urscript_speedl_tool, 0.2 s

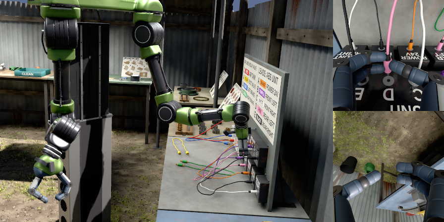R -343 574 1039, 15 96 -22, 83 0 56, 25, tips 0 -21 130, 12 20 131, -12 20 131. L 387 581 1567, 16 99 -3, 14 0 99, 4, tips 0 9 126, 12 -12 131, -12 -12 131. Base. Camera 766, 1 24 97, 100 -5 0

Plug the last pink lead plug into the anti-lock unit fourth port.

speedl(in_tool([0.000, 0.000, 0.000, 0.00, 0.00, 0.00]), a=5) # right
rq_move(206) # right
set_thumb([0.000, 0.000, 0.000]) # right
set_index([0.000, 0.000, 0.000]) # right
set_middle([0.000, 0.000, 0.000]) # right
speedl(in_tool([-0.026, 0.005, 0.008, -0.04, 0.05, 0.00]), a=5) # left
rq_move(255) # left
set_thumb([0.000, 0.000, 0.000]) # left
set_index([0.000, 0.000, 0.000]) # left
set_middle([0.000, 0.000, 0.000]) # left
set_base([0.000, 0.000, 0.00])
